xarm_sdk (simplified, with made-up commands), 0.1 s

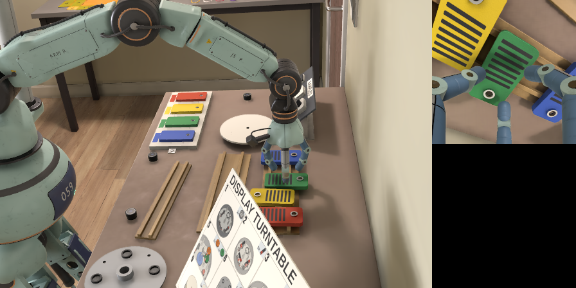R 640 81 52, 0 0 -100, 1 100 0, 52, tips 0 -33 147, 31 18 147, -30 17 147. Base. Camera 659 -982 803, -15 84 -53, 99 12 -10
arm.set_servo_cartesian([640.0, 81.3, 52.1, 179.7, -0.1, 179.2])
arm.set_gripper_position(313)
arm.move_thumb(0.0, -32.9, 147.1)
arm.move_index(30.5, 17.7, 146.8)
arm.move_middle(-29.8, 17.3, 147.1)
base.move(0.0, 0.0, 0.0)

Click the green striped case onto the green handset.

arm.set_servo_cartesian([639.2, 81.3, 50.9, 179.7, -0.1, 179.2])
arm.set_gripper_position(269)
arm.move_thumb(0.0, -29.9, 147.1)
arm.move_index(25.5, 14.7, 146.8)
arm.move_middle(-25.8, 15.3, 147.1)
base.move(-0.1, 0.1, 0.0)
